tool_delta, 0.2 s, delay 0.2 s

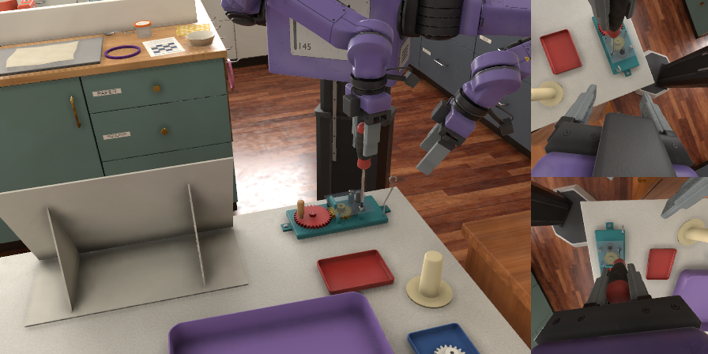R 172 532 968, -1 100 1, 38 1 -93, 30. L 298 560 959, -47 87 15, 31 0 95, 80. Base. Camera 730, -3 52 85, 100 6 0

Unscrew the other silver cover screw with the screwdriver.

R500499503500499404490 L500500500 B500500500
